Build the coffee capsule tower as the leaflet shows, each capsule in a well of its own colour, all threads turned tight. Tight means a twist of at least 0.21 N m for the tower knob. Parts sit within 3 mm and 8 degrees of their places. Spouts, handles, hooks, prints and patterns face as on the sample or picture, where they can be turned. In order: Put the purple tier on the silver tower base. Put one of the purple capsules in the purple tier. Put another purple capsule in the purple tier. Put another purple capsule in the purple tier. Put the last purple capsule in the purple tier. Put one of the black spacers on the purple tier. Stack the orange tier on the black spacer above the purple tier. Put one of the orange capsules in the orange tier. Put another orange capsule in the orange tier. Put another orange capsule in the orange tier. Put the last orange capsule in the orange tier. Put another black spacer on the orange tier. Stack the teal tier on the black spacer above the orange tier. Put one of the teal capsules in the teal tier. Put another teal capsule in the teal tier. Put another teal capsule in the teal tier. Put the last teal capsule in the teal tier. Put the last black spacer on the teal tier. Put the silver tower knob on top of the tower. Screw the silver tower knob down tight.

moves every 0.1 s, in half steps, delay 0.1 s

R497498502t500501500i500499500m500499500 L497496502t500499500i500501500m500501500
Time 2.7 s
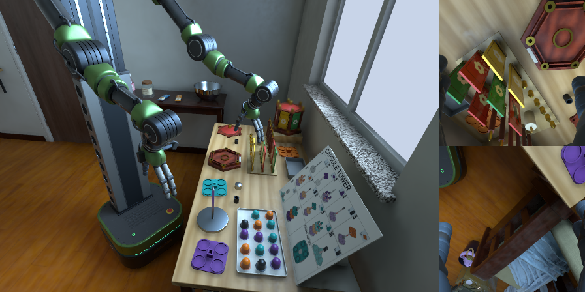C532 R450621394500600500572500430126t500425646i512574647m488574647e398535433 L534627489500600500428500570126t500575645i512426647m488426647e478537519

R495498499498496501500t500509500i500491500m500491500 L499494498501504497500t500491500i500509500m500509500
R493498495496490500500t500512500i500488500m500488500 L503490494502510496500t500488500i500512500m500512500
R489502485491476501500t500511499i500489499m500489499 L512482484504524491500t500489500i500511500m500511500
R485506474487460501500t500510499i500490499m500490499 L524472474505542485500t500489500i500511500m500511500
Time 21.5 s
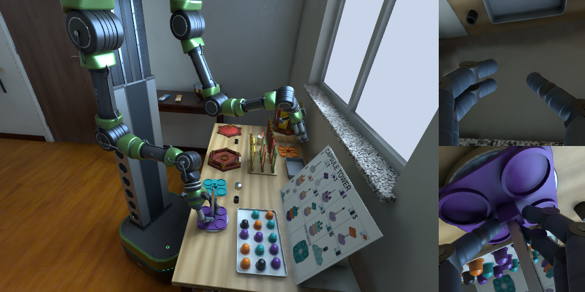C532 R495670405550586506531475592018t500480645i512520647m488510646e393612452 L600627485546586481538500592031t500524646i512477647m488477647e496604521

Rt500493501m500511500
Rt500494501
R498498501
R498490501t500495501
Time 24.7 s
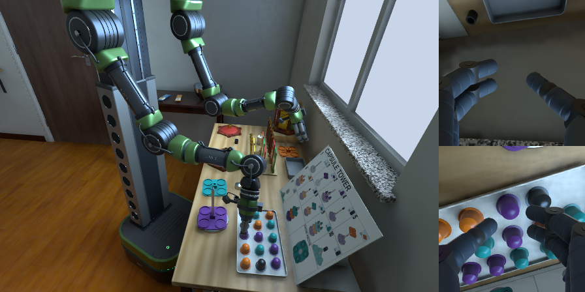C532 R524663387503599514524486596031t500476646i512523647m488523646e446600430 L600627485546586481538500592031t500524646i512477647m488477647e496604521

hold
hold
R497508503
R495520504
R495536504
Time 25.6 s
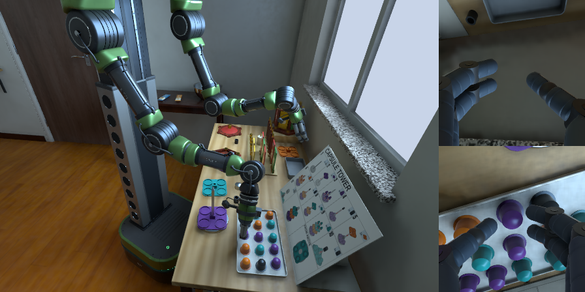C532 R524669387503599514525486596031t500476646i512523647m488523646e447599430 L600627485546586481538500592031t500524646i512477647m488477647e496604521

hold
R498502501498498501500
hold
hold
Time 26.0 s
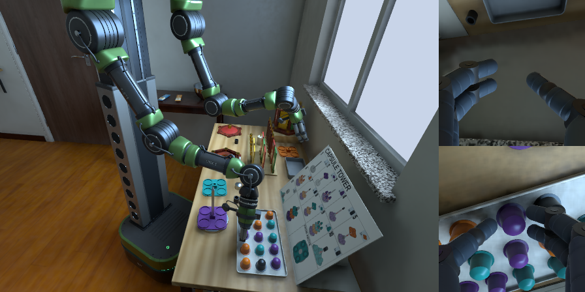C532 R524672387503599513524486596031t500476646i512523647m488523646e447599430 L600627485546586481538500592031t500524646i512477647m488477647e496604521

R498498501500500500500
Rt500506500i500495500m500496500
hold
Rt500506500i500495500m500496500
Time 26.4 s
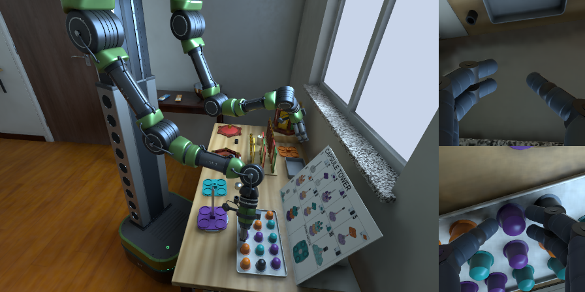C532 R524672387503599513524487596026t500478646i512521647m488522646e447599430 L600627485546586481538500592031t500524646i512477647m488477647e496604521

Rt500506500i500495500m500496500
Rt500506500i500495500m500496500
Rt500502499i500499500m500499500
Rt500504498i500497499m500497499
Rt500506497i500496498m500496498
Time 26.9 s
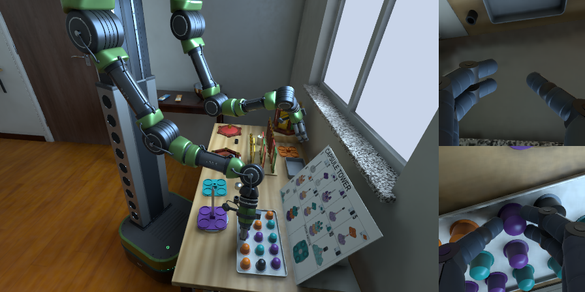C532 R524672387503599513524487596019t500483647i512517647m488520647e447599430 L600627485546586481538500592031t500524646i512477647m488477647e496604521

R498494501i500495498m500495498
R498482501t500506498m500495499
R489468504500502500500
R474452511500506500500
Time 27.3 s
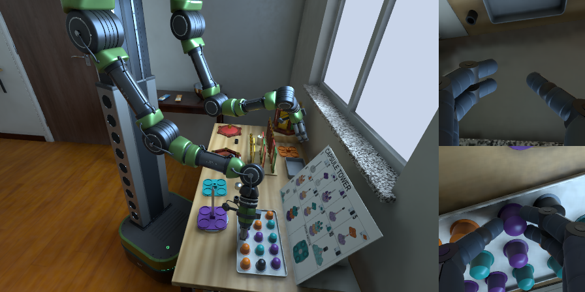C532 R524671387503599513524487596018t500483645i512517647m488519646e447599430 L600627485546586481538500592031t500524646i512477647m488477647e496604521

R450448521500510500500
R422450532500516500500
R406460541502520499500
R403468545502522499500
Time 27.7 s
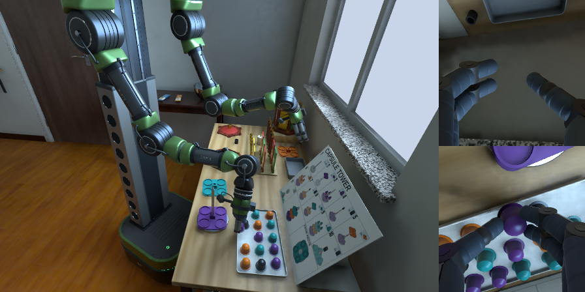C532 R517664390504599513529487595018t500483645i512517647m488519647e440603433 L600627485546586481538500592031t500524646i512477647m488477647e496604521

R418482538502518499500
R444498527500512500500
R467508515
hold
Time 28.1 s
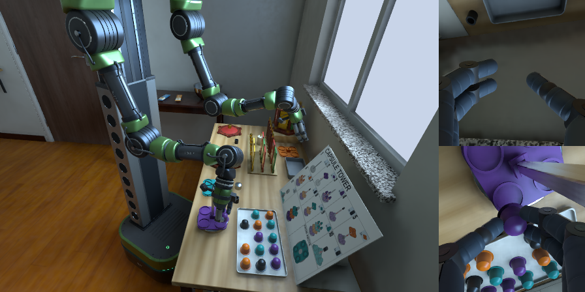C532 R504660396506599513538486591018t500483645i512517647m488519647e427608438 L600626485546586481538500592031t500524646i512477647m488477647e496604521

hold
hold
hold
R497508503
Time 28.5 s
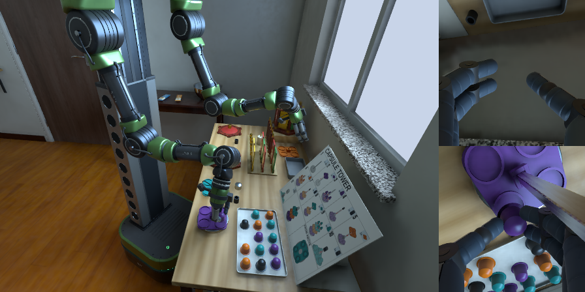C532 R502661397506599513539486591018t500483645i512517647m488519647e426609439 L600627485546586481538500592031t500524646i512477647m488477647e496604521

R495518504
R495530504
R497538503
R497536503
